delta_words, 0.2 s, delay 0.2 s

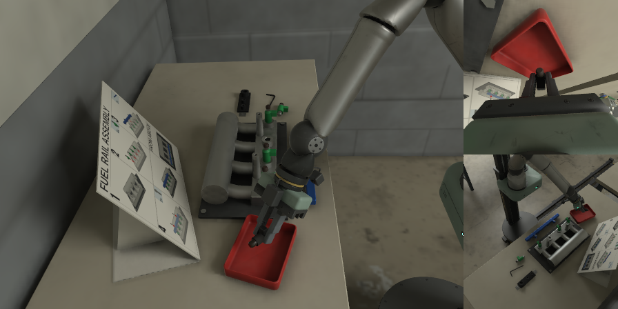R 17 663 540, -44 82 -37, 64 0 -77, 20. Camera 729, -5 63 77, 100 8 0

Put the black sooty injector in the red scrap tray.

R down 11 tipaway 0 close 20
